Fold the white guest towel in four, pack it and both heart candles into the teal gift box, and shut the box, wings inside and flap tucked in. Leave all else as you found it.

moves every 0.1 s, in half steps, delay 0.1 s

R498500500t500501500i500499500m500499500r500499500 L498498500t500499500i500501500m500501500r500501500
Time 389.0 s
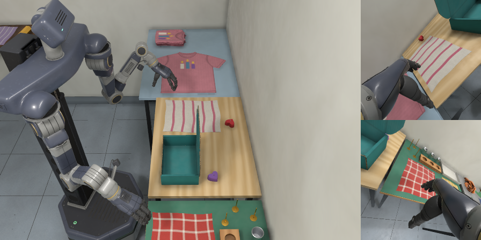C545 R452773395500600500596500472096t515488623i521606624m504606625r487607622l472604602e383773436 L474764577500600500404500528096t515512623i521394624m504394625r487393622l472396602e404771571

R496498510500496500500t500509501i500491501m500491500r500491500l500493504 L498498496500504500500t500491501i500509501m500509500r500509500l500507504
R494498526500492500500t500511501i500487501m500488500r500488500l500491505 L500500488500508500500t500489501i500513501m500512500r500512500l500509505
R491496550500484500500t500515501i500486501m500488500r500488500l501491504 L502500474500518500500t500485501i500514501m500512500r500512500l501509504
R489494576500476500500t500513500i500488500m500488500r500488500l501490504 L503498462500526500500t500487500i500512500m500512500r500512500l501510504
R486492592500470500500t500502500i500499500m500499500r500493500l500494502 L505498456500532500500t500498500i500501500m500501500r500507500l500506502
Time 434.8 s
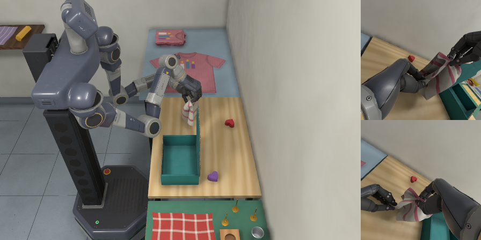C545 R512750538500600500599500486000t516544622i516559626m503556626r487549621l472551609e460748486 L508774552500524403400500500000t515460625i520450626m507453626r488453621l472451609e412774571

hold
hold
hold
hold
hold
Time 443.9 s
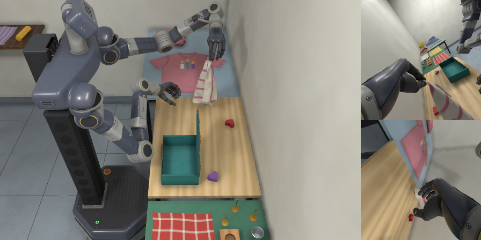C545 R489763547569571486519500598038t515520624i521573625m504574625r487574622l472576610e452762461 L534706556492590458498542591000t515459625i521450626m508451627r488453621l472451609e475709599

hold
hold
hold
hold
hold
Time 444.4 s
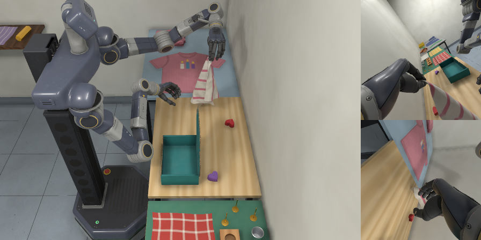C545 R489763547569571486519500598038t515520624i521573625m504574625r487574622l472576610e452762461 L534706556492590458498542591000t515459625i521450626m508451627r488453621l472451609e475709599

hold
hold
hold
hold
hold
hold
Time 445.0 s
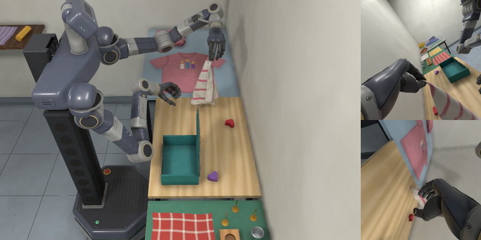C545 R489763547569571486519500598038t515520624i521573625m504574625r487574622l472576610e452762461 L534706556492590458498542591000t515459625i521450626m508451627r488453621l472451609e475709599

hold
hold
hold
hold
hold
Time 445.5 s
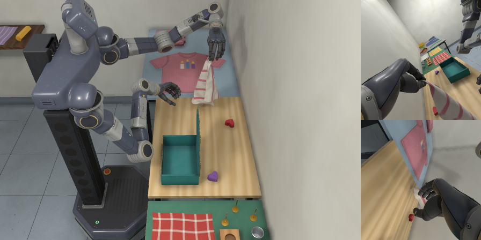C545 R489763547569571486519500598038t515520624i521573625m504574625r487574622l472576610e452762461 L534706556492590458498542591000t515459625i521450626m508451627r488453621l472451609e475709599

hold
hold
hold
hold
hold
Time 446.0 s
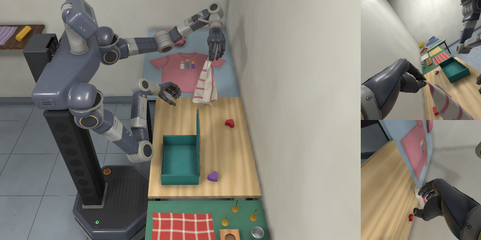C545 R489763547569571486519500598038t515520624i521573625m504574625r487574622l472576610e452762461 L534706556492590458498542591000t515459625i521450626m508451627r488453621l472451609e475709599

hold
hold
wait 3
R497498497503500503500t500502500r500498500l500498500 L492498500
R495496496506502508500t501507499i500497500m500498500 L487496502
R492494493509504518500t500503500i500499500m500499500 L479492506499500497500
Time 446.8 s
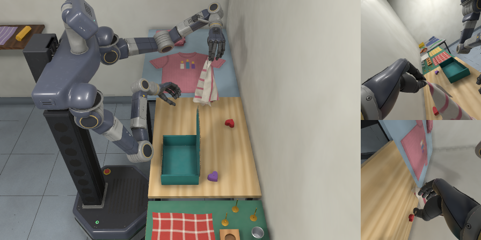C545 R489763547567573487519499598037t515521624i521573625m504573625r487573622l472575610e451762461 L533706556492590458498542591000t515459625i521450626m508451627r488453621l472451609e475710600

R490492493514506523500t500508499i500496500m500498500 L472490508499502496500
R492492493514506528500t500498500i500500501 L469492511500502494500t504469484e482512524
R490492493516506530500i500501500 L467490511500502494500e478508529
R490492491516506528500t500496501i500501500 L465490512500500494500e475508532
R490492491516508528500 L460492513498500493500e472508537
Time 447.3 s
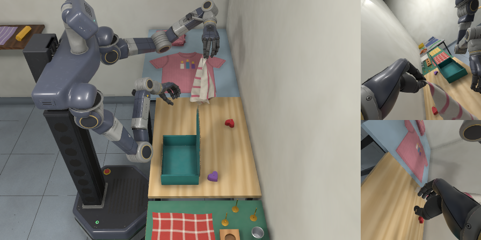C545 R486761545547588495525492596033t515524624i521571626m504571625r487572622l472574610e450763461 L526703560497591458501542591000t515459624i521450626m508451627r488453621l472451609e469713607

R492494491516508530500 L452494514498502493500e464512541
R492494491516506530500 L444494518499504491500e457512543
R490494491516506528500 L442494519499502489500e453514542
R490494491516508528500 L438496518497502489500e456522534
R490494491516508530500 L437496520497504489500e455524530
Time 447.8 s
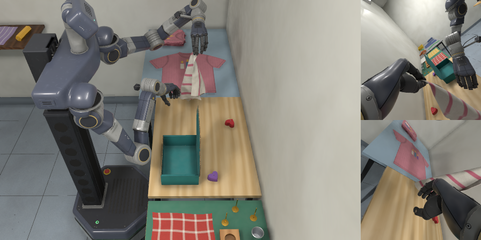C545 R483760544521598507535486593034t515523625i521571625m504571625r487572622l472574610e448764459 L512702565504590457506543590000t515458624i521450626m508451627r488453621l472451609e457718618

R491494489516506530500 L439496521499504489500e449512534
R493496489516506530500 L440496519499502489500e451512531
R492496491516506530500 L437496520499502489500e455520522
R492496491514506528500 L437496520499502489500e457526516
R492496493516508528500 L437496520497504489500e452514521
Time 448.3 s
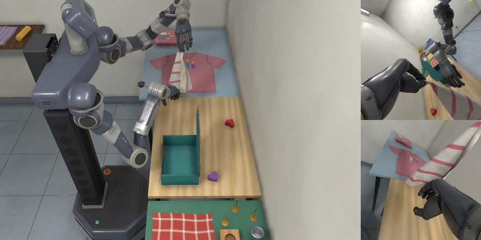C545 R480759543496598520544484588034t515523625i521571625m504571625r487572622l472574610e446766458 L498701570512589456512543589000t515458624i521450626m508451627r488453621l472451609e446721625

R496498499516508530500 L440496519497504489500e444506524
R503498503516506530500 L440496519499502489500e451512516
R510500509516506528500 L447496517499502491500e460518508
R512502514516508528500 L453496515498502493500
R514502515516508530500 L461498511500502494500
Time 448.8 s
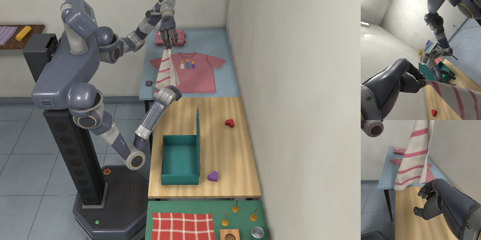C545 R480759544469588537555485582034t515523625i521571625m504571625r487572622l472574610e443767458 L481701576522586453519543588000t515458624i521450626m508451627r488453621l472451609e431726630

R512502514516506530500 L468498509500502494500
R512502514516506528500 L471498506499502496500
R512502516516508528500 L474496504499502496500
R512502516516508528500 L477496505
R512502514516508528500 L480498504501502498500
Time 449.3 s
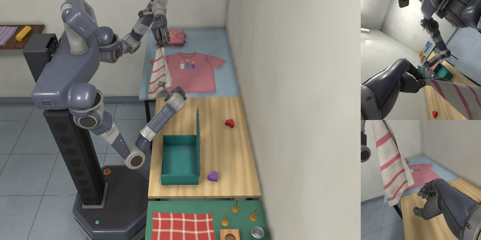C545 R483759550449569551564490576034t515523625i521571625m504571625r487572622l472574610e443767459 L473700579525584453522543588000t515458624i521450626m508451627r488453621l472451609e427729630

R510502514516506530500
R510504516516506528500 L494498498501500498500
R512504516515508526500
R508504513513506525500
R506502508510504520500
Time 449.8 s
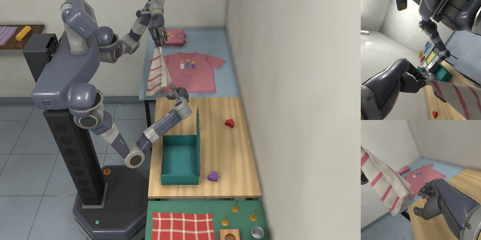C545 R486759555437546563570498571034t515523625i521571625m504571625r487572622l472574610e442767461 L471700579526584453523542588000t515458624i521450626m508451627r488453621l472451609e426730630

R505500506508504513500
hold
hold
R497498497500500500500
hold
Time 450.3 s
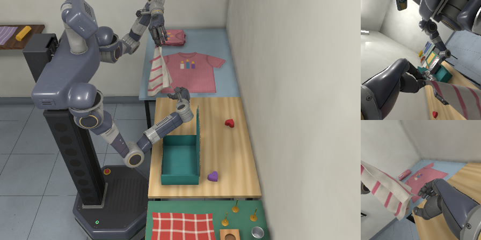C545 R487759557435537566572500570034t515523625i521571625m504571625r487572622l472574610e442768462 L471700579526584453523542588000t515458624i521450626m508451627r488453621l472451609e426730630

hold
hold
hold
hold
hold
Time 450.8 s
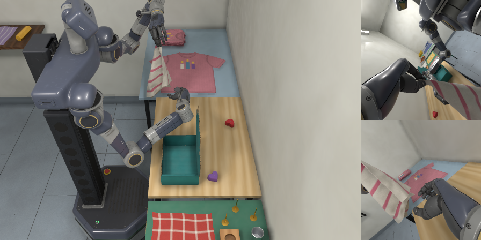C545 R487759556435537566572501570034t515523625i521571625m504571625r487572622l472574610e442768462 L471700579526584453523542588000t515458624i521450626m508451627r488453621l472451609e426730630

hold
hold
hold
hold
hold
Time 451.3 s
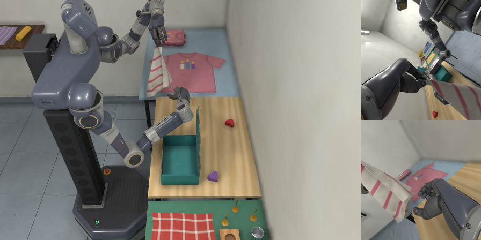C545 R487759556435537566572501570034t515523625i521571625m504571625r487572622l472574610e442768462 L471700579526584453523542588000t515458624i521450626m508451627r488453621l472451609e426730630

hold
hold
hold
hold
hold
